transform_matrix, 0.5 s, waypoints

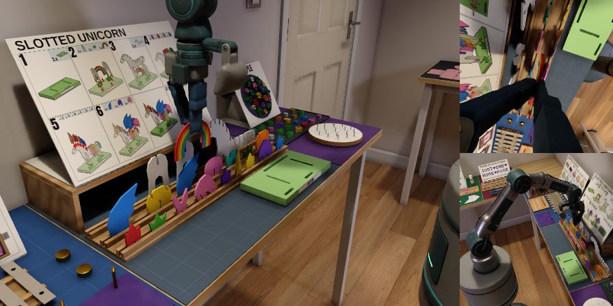R 659 5 182, 2 1 -100, -98 18 -2, 3. Base. Camera 245 666 471, 40 -82 -41, -90 -45 0
matrix: -0.177 -0.984 0.023 0.659 -0.984 0.177 0.005 0.005 -0.009 -0.022 -1.000 0.182; gripper: 0.003
base: 0.000 0.000 0.000

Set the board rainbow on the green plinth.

matrix: -0.182 -0.983 0.001 0.566 -0.983 0.182 -0.001 -0.164 0.001 -0.001 -1.000 0.178; gripper: 0.000
